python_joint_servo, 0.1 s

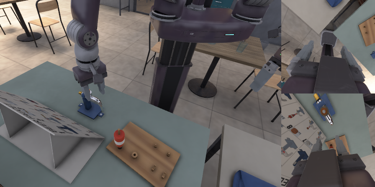R joints 53 33 39 90 0 18 95, 283 -482 190, 0 0 -100, -55 84 0, 47. L joints -17 26 14 111 0 29 17, 406 83 309, 0 0 -100, 0 -100 0, 94. Torso joints 938. Base. Camera 689 -393 583, -70 15 -70, 14 99 7
right.servo_j([0.920, 0.579, 0.674, 1.573, -0.008, 0.312, 1.649])
right.gripper.move(0.047)
left.servo_j([-0.294, 0.452, 0.250, 1.933, -0.001, 0.508, 0.294])
left.gripper.move(0.094)
torso.move(0.938)
base.move(0.000, 0.000, 0.000)

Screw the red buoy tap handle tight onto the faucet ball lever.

right.servo_j([0.831, 0.606, 0.668, 1.545, -0.007, 0.319, 1.301])
right.gripper.move(0.051)
left.servo_j([-0.293, 0.452, 0.250, 1.933, 0.001, 0.508, 0.293])
